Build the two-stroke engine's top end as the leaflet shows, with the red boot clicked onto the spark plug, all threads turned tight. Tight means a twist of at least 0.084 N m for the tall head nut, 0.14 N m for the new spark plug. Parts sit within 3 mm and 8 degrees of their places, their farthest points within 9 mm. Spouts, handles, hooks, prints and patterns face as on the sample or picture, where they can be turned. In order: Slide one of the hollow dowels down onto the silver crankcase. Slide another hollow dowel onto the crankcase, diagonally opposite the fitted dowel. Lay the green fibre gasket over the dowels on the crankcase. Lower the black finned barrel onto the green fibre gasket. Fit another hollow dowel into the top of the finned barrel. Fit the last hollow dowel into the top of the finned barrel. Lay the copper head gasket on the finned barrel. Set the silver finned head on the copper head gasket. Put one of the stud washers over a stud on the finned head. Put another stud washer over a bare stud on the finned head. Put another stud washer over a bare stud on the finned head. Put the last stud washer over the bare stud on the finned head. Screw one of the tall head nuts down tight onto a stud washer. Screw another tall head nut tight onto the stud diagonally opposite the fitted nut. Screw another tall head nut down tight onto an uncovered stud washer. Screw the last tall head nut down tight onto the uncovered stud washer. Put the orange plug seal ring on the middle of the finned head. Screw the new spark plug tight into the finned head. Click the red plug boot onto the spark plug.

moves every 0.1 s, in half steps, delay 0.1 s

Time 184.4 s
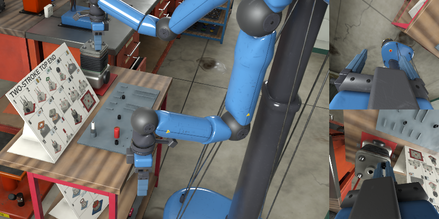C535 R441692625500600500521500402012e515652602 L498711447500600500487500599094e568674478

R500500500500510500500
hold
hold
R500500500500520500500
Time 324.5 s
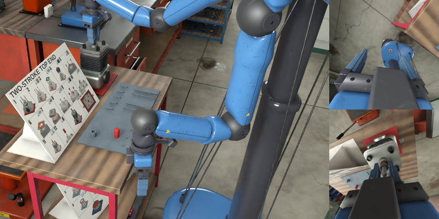C535 R435689635500600500531500595029e508645608 L498711447500600500487500599094e568674478

R500500500500386500500
R500500500500386500500
R500500500500386500500
R500498500500384500500
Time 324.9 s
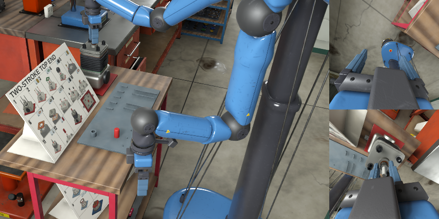C535 R434689635500600500447500585029e508645608 L498711447500600500487500599094e568674478

R502498500500384500500
R502500500500386500500
R500500500500386500500
R500500500500392500471
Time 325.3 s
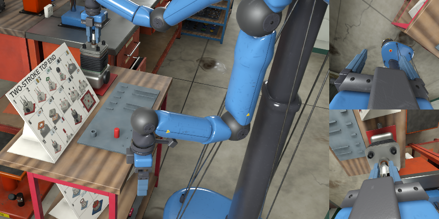C535 R435689635500600500401500514029e508645608 L498711447500600500487500599094e568674478

R500500500500432500500
hold
R500498500
hold
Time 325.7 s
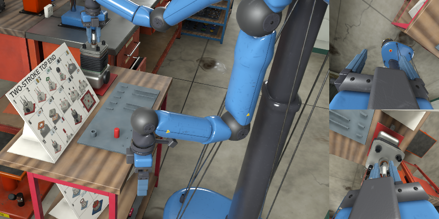C535 R435689635500600500407500463029e508645608 L498711447500600500487500599094e568674478

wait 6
R500496500
hold
hold
R500496500500548500500
R500496500500596500500
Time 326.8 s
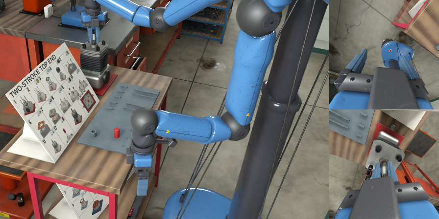C535 R435689635500600500405500468020e508645608 L498711447500600500487500599094e568674478

R500496500500612500500
R500496500500614500500
R500496500500616500500
R500496500500614500500
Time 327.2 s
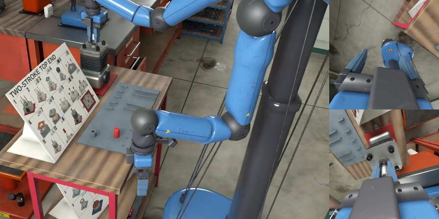C535 R435689635500600500413500550020e508645608 L498711447500600500487500599094e568674478

R500496500500614500500
R500496500500616500500
R500496500500616500500
R500496500500614500500
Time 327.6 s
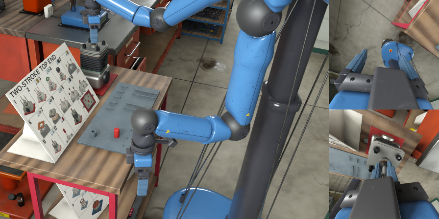C535 R435689635500600500483500599020e508645608 L498711447500600500487500599094e568674478

R500496500500614500500
R500496500500614500500
R500496500500616500500
R500496500500616500500
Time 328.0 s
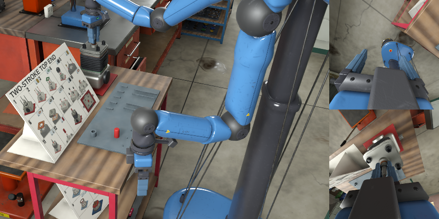C535 R435689635500600500564500577020e508645608 L498711447500600500487500599094e568674478

R500496500500614500500
R500496500500614500500
R500496500500616500500
R500496500500616500500
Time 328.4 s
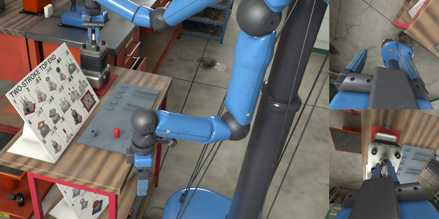C535 R435689635500600500600500500020e508645608 L498711447500600500487500599094e568674478

R500496500500614500500
R500496500500614500500
R500496500500614500500
R500496500500616500500
